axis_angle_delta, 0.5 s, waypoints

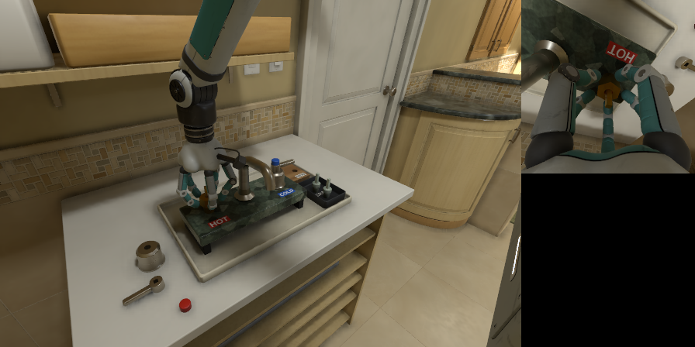R 646 81 113, 0 -1 -100, 63 77 0, 46, tips 0 -31 146, 29 -10 147, 18 25 146, -18 25 146, -29 -9 146. Base. Camera 205 346 469, 61 -61 -51, -71 -71 0

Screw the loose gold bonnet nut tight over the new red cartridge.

position: 0.0 0.1 0.0; rotation: 0.00 0.00 1.00 61.2; gripper: 4.6; thumb: 0.0 0.0 0.0; index: 0.0 0.0 0.0; middle: 0.0 0.0 0.0; ring: 0.0 0.0 0.0; little: 0.0 0.0 0.0
